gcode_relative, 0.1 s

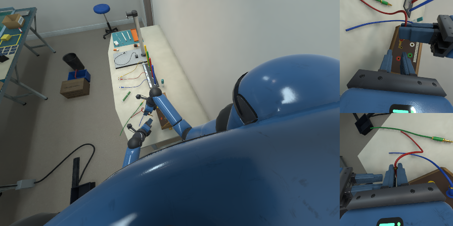R 495 -54 937, 9 43 -90, 85 -50 -16, 10. L 424 -49 925, 61 -57 -55, -1 -71 71, 26. Camera 84 -30 1685, 39 -22 -90, -49 -87 0

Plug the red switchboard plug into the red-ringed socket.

T1 G91 G1 X-5.6 Y-3.1 Z-3.0 A-1.1 B-2.0 C1.5 S0.0
T2 G91 G1 X-3.9 Y18.6 Z8.1 A1.6 B2.0 C0.4 S25.7
